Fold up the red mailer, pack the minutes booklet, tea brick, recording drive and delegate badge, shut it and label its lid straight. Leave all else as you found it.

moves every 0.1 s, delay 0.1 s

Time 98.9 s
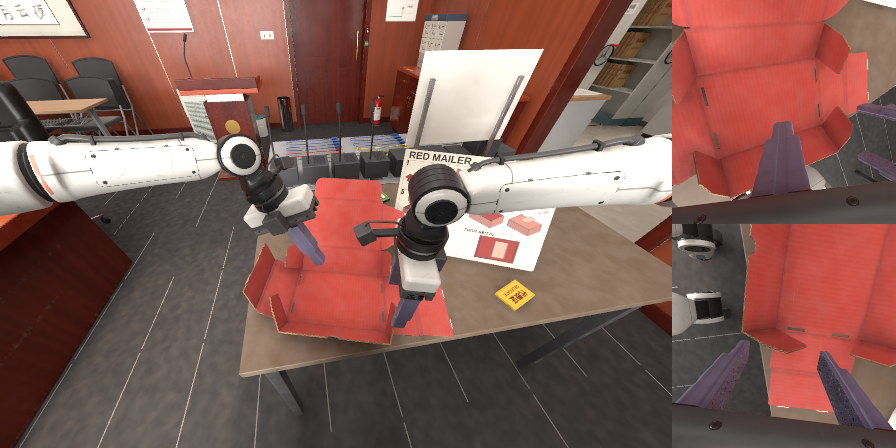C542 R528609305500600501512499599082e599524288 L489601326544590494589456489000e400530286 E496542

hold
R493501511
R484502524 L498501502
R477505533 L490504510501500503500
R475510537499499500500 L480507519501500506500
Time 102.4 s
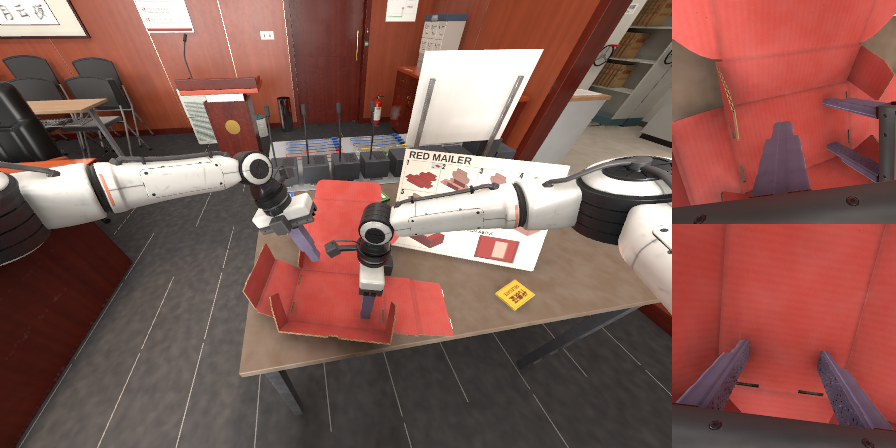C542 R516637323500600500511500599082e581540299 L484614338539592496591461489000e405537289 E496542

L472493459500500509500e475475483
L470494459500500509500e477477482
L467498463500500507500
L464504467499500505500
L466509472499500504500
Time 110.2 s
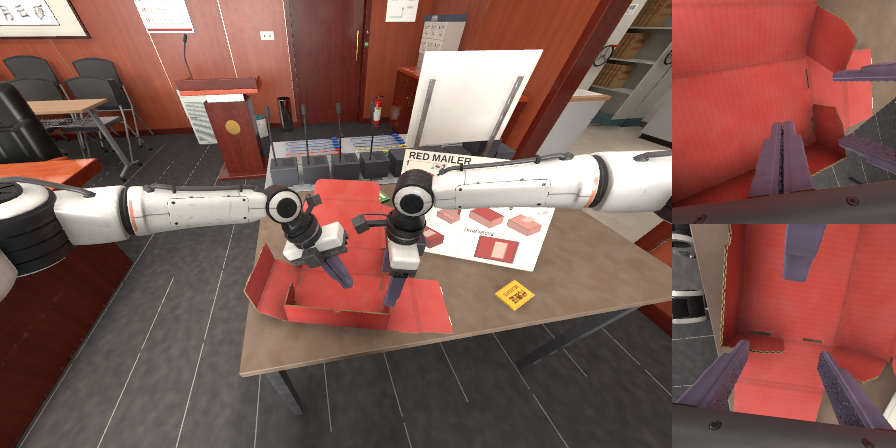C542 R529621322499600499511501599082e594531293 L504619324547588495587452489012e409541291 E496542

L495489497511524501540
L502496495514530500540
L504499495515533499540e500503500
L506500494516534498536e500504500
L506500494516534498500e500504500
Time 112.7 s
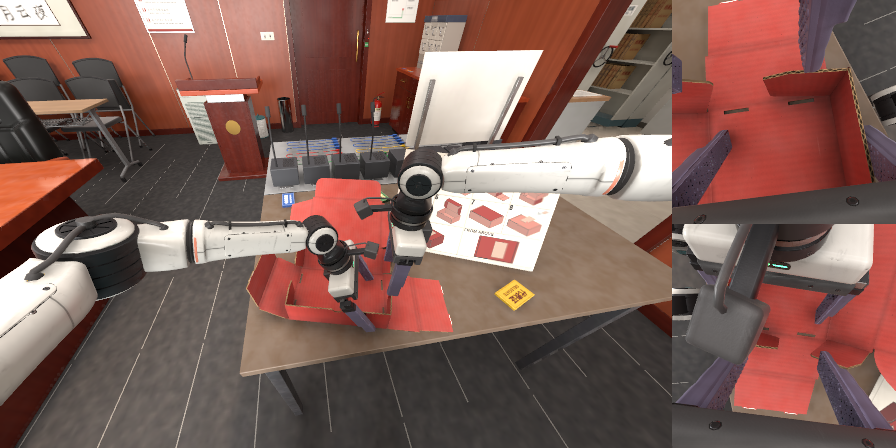C542 R530610324500600502510498599082e596527292 L520637321545589497490502401128e424556293 E496542

R506512540497500500500e485507509
R507516546
R506521536
R504526521500500500500
R502525510
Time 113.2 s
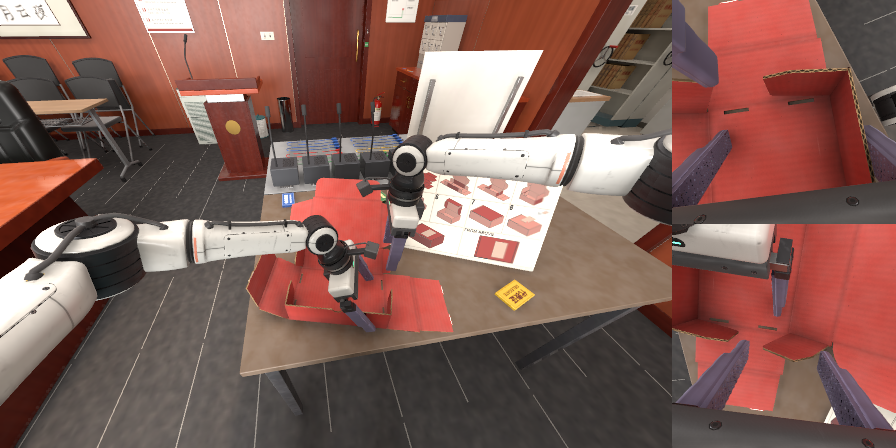C542 R533615342500600498510502599082e588531296 L520637321545589497490502401128e424556293 E496542

R500521504
R500511500
R501502498
R500497491
R499493484e510490495
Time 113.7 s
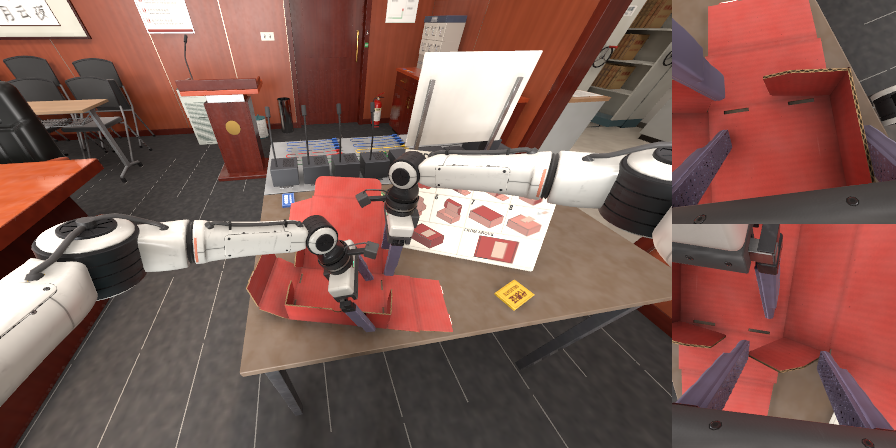C542 R533623343500600498510502599082e587535297 L520637321545589497490502401128e424556293 E496542

R498493479e509489495
R498496478
R497499479
R497502481
R497505483
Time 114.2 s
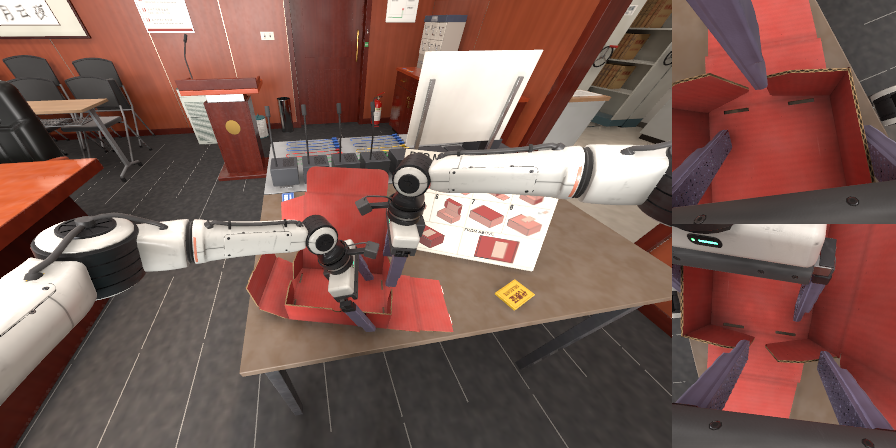C542 R531619332500600500510500599082e592531294 L520636321545589497490502401128e424556293 E496542

R498507485
R499508486
R499508488
R499508491
R499510491
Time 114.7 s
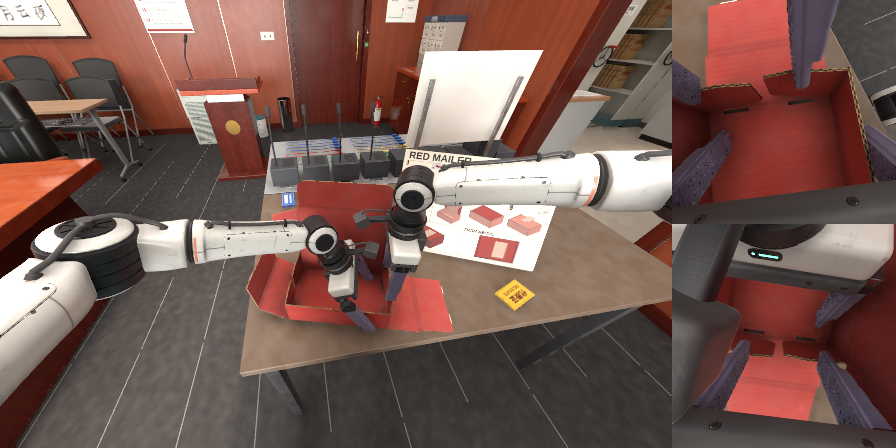C542 R530620325500600501510499599080e595531293 L520637321546589497490502401128e424556293 E496542

R500513492
R500515493
R500516493
hold
hold
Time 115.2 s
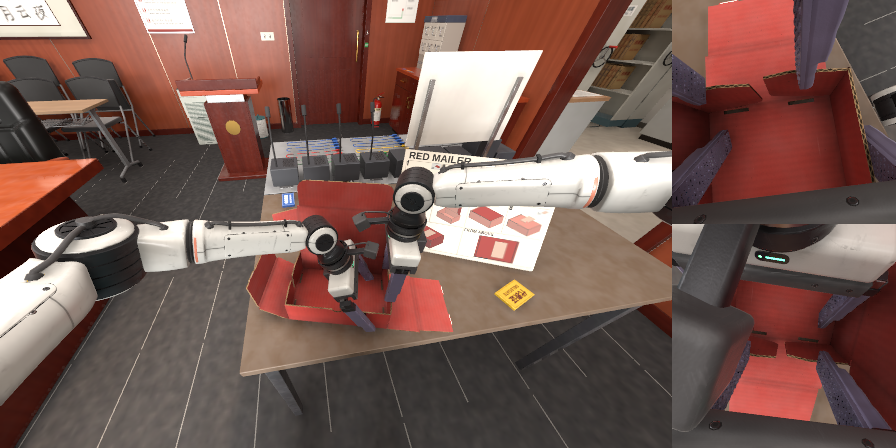C542 R530620324500600501510499599079e595531293 L520637321546589497490502401128e424556294 E496542

R500516495497500500493
R501516498 L499513498
R501516500 L496503498
R501515502 L491490498
L482472499
R502514503 L476457502498501500500e476476498
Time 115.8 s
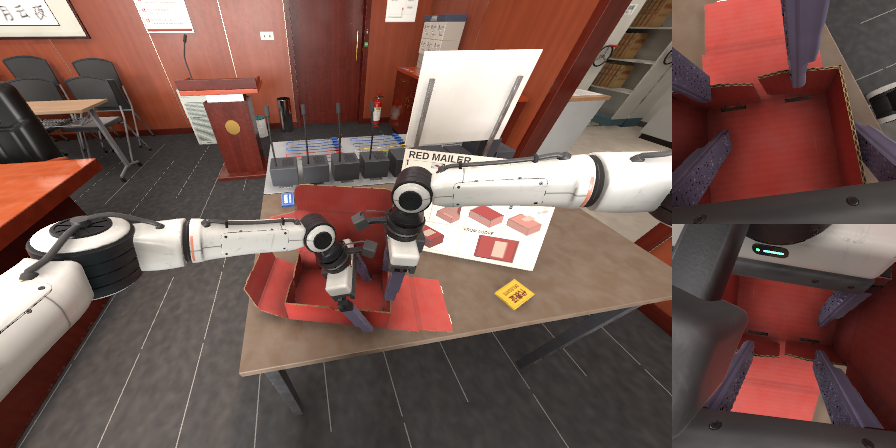C542 R529620324500600499510501599071e594532293 L517635320545589495489500401128e422555293 E496542

L473455502e472473495
L472455502e472474493
L472456503e473477491
L471459504498498500500e475479491
L468470504494489502500
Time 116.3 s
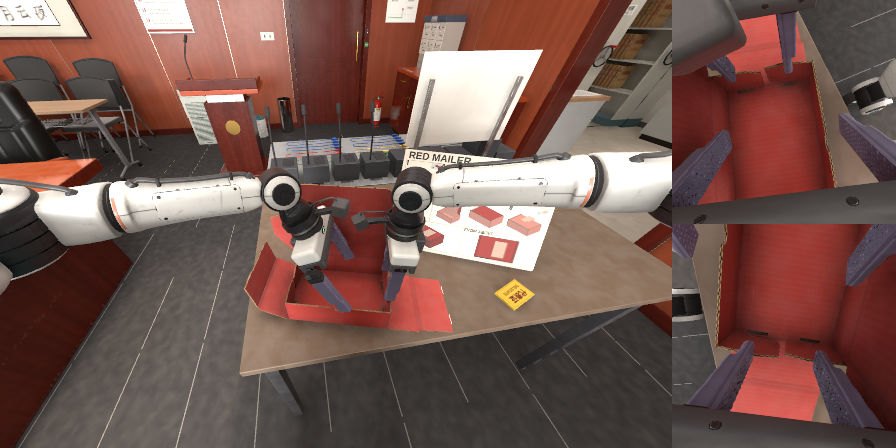C542 R529621324500600499510501599071e594532293 L503610321545589494488499401128e407542290 E496542

L465483505489479505500
L463493506487472506500
L461499506486468507500
L461500506485466507500e485488489
L461500506486466507500e485487488
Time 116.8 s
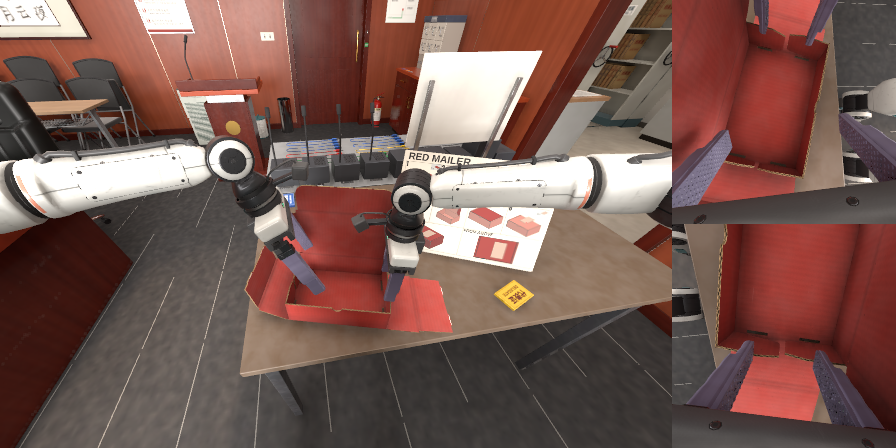C542 R529621324500600500510500599071e594532293 L483601323540592495531482407128e395535284 E496542

L461500507487465507500e485488487
L461500506487465506500
L461500506488465506500
L460501507489466506500
L459502509491470503500
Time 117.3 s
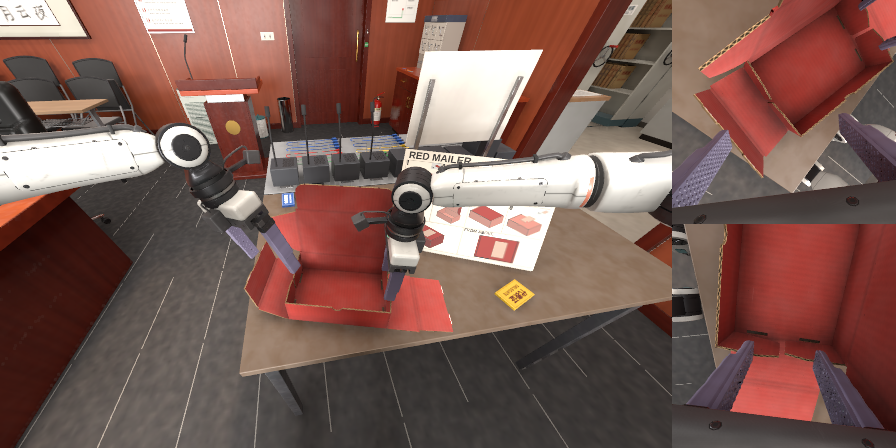C542 R529620324500600500510500599071e594532293 L461599325531595496584471454128e386528277 E496542

L457503511492477499500e483501483
L454505514494487492500e482508482
L453508517497496486500
L459509515498500486500
L470506512499500490500
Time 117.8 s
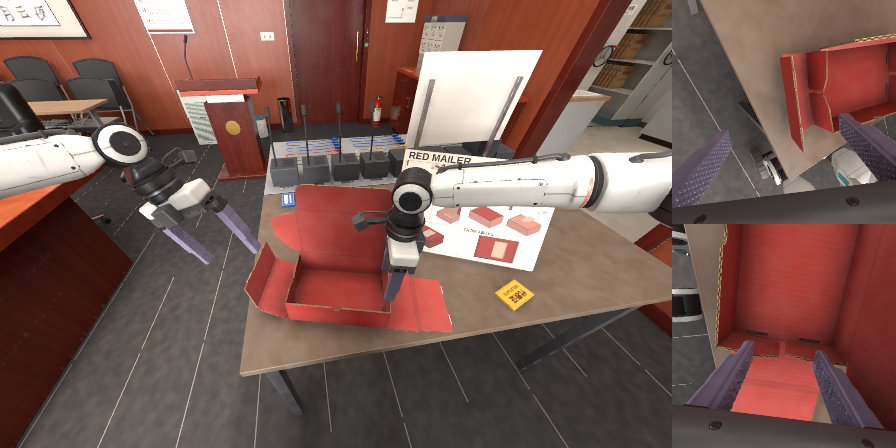C542 R529621324500600500510500599071e594532293 L436601331541591496590459490128e376533268 E496542

L485504507500500495500
hold
hold
hold
hold
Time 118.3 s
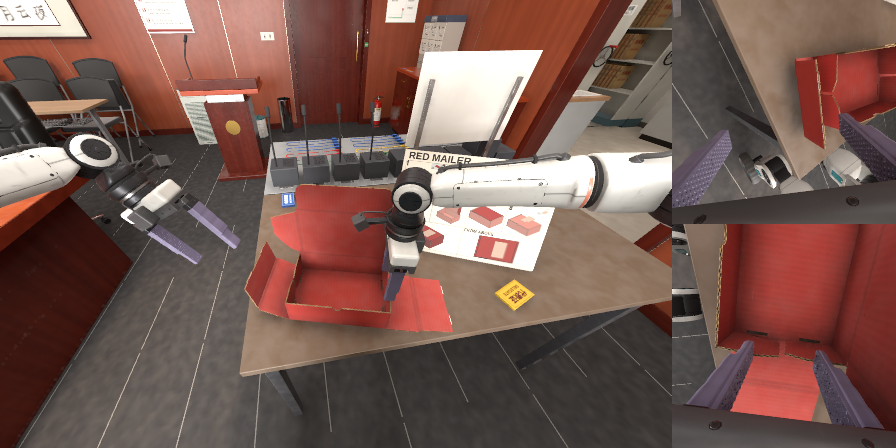C542 R529621324500600500511500599071e594532293 L428602334550586495586450490128e375536266 E496542

hold
L501502504
L501502504499500500500
L500502503
hold
hold
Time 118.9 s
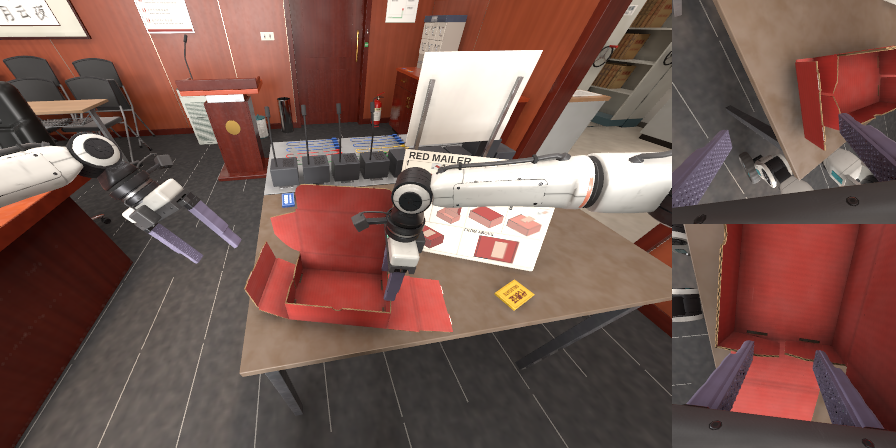C542 R529621324500600500511500599071e594532293 L428602335550586495586450490128e375537267 E496542

R502514501499500500505 L502507502500500499460
L505514502499500497460
R501515499 L506520501499500495460
L507524501500500494500
L508526501499500493460
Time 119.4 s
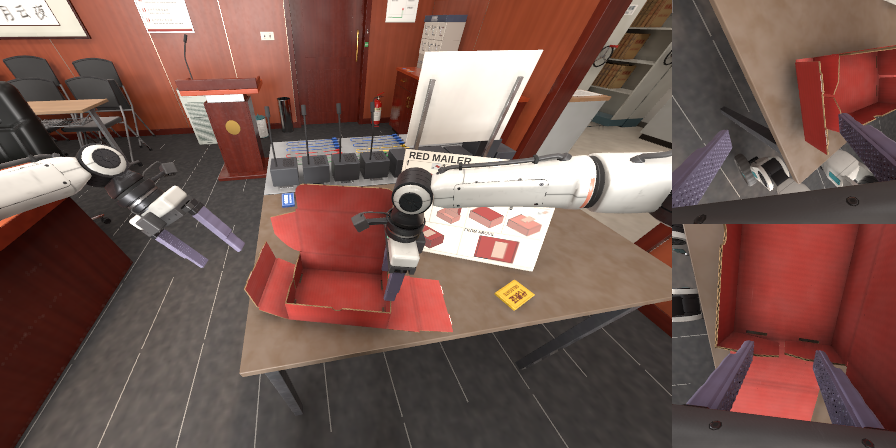C542 R529620324500600500511500599074e594532293 L430607334554584494584446491122e376540267 E496542

L508526501499500493460e503513502
L508526501499499494467
L508525501499499494500
L512522501500500494500
L514519500500500496500
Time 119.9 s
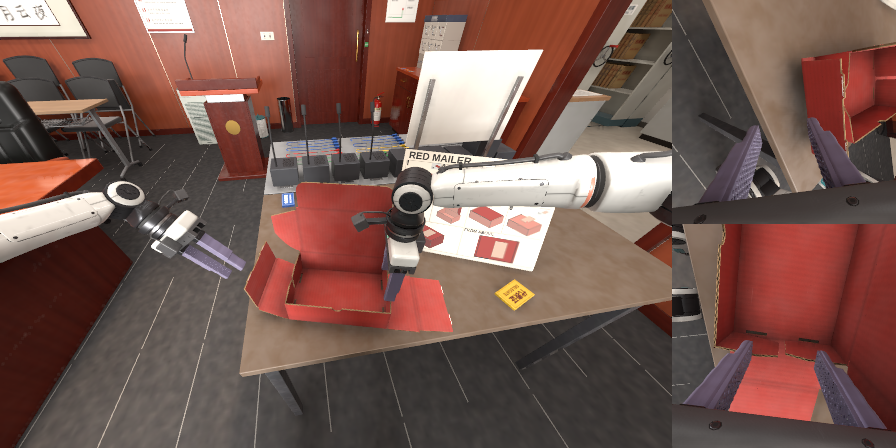C542 R529620324500600500511500599074e594532293 L434621334564576493576436492055e378548269 E496542

L515512500500500497500
L514506501
L514499500
L516493500499500500500
L518489500
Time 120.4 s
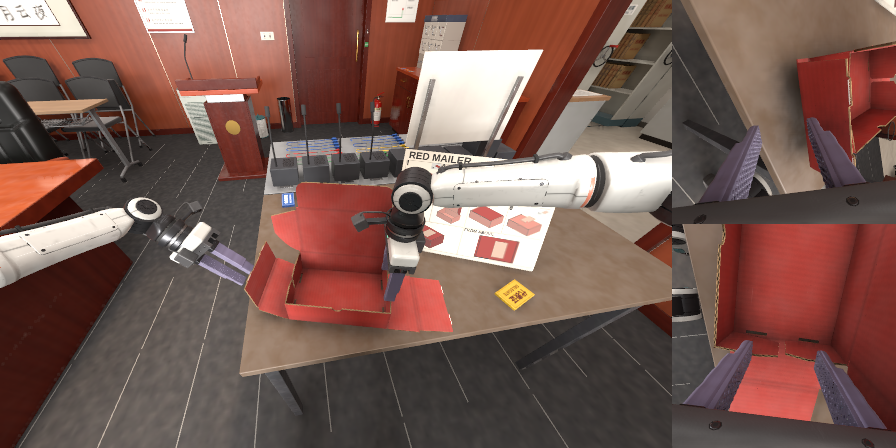C542 R529620324500600500511500599074e594531293 L442626333568573493573432491055e379552270 E496542

L521488499e500492501
L523488499e501489503
Re499504501 L526490499
L528493499500500501500
L529496498500500502500
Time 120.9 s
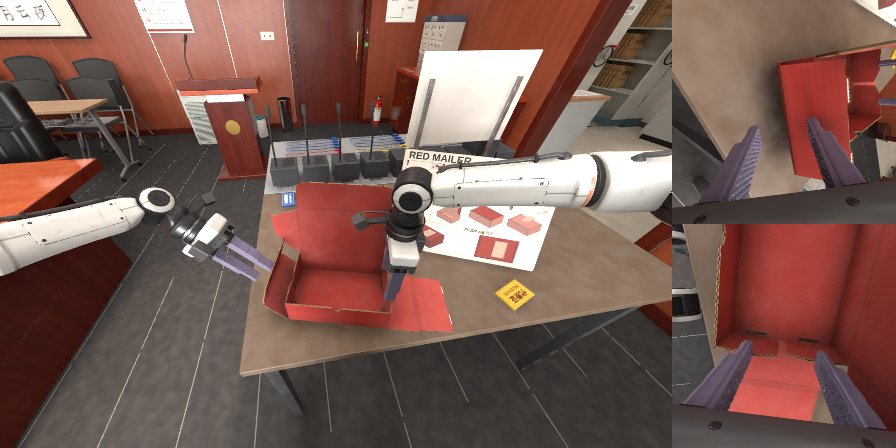C542 R529620324500600500511500599074e594531293 L454619332568573493573432492055e380548271 E496542

L528498498500500506500
L527500499500500510500
L524502499501500512500
L519503499501501512500
L514503500501501511500
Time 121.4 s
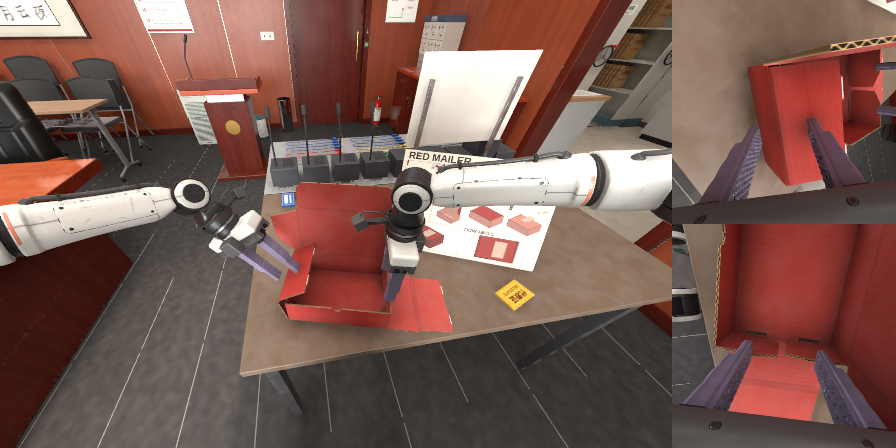C542 R529620324500600500511500599074e594531293 L469618330557582494582443491055e386542278 E496542

L510504501501500509500
L505503501500500505500
L502502501500500502500
hold
R502515498
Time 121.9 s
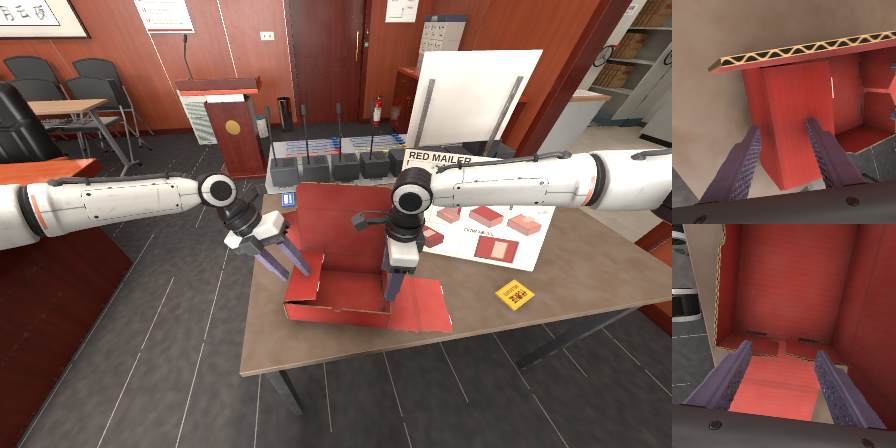C542 R529620324500600500511500599074e594531293 L473618330545589495588455490055e392538282 E496542

hold
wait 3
L500502501
hold
hold
L502508500500500513500e520483512
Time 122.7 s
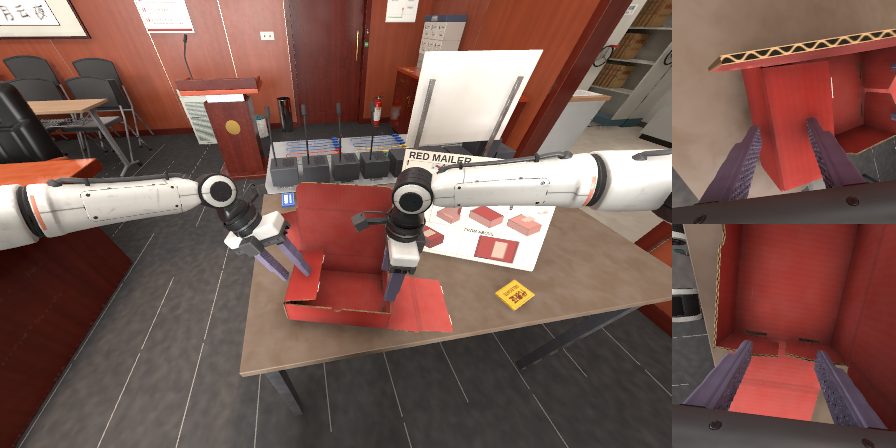C542 R529620324500600500511500599075e594531293 L473618330545589495588454490055e392538282 E496542

L504514499501500525500
L504517500503500529500
L499519502505499527500
L496517503514498517500
L497515504525499507500
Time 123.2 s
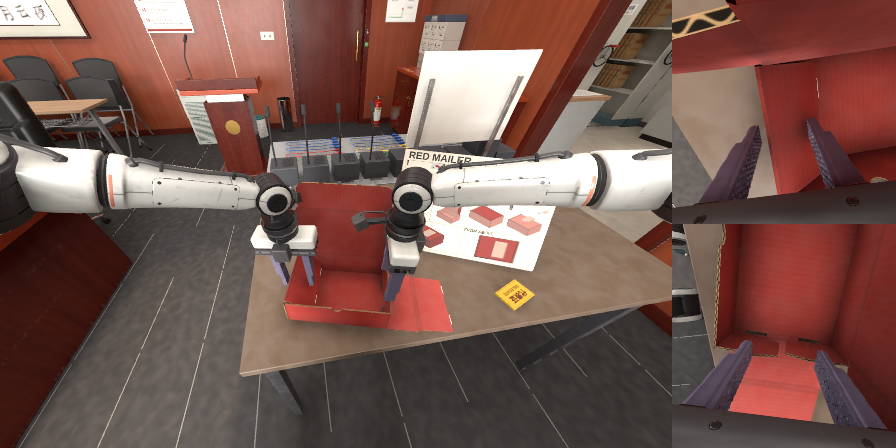C542 R529620324500600500511500599074e594531293 L474626329505600503599496490055e412528291 E496542

L498513503527500501500e504480497
L500511503524500498500e505489499
L501511504522501497500e499511502
L502510505521501497500e487533502
L501507505517500498500e487536501
